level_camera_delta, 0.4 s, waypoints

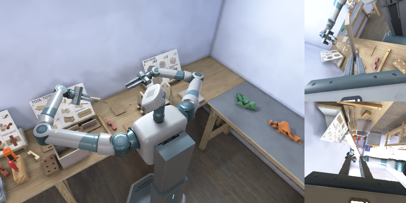R -160 1085 1226, -83 18 -53, 53 0 -85, 30. L -386 1106 1096, 80 54 26, -15 60 -78, 8. Base. Camera 2342, 2 71 70, 100 -3 0

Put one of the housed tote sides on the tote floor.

R495497497499500501500 L583491543460457472492 B500500500
